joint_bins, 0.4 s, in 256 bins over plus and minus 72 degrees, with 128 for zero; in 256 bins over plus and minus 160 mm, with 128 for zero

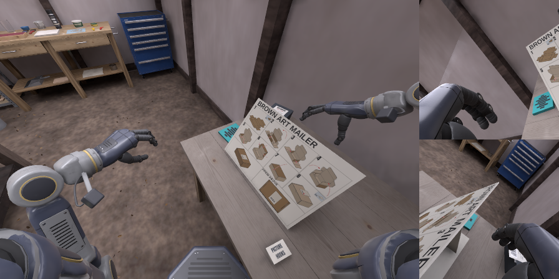R joints 79 82 -67 83 104 -77 -31, 491 -386 253, 4 12 -99, 83 56 10, 96, tips 15 -19 119, 21 112 120, 4 113 121, -13 114 118, -28 111 98. L joints 74 19 -40 135 70 -86 -24, 401 190 254, 47 -33 -82, -67 47 -57, 34, tips 14 -22 124, 23 -71 126, 7 -71 126, -10 -40 66, -22 -39 60. Torso joints 565. Base. Head 0 48. Camera 111 -1 624, 67 0 -74, 0 -100 0

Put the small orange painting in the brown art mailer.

124 119 123 99 124 130 105 255 128 128 128 128 128 128 128 128 128 128 128 128 128 128 128 128 128 128 128 128 128 128 88 128 128 128 128 128 128 128 128 128 128 128 128 128 128 128 129 128 128 128 128 128
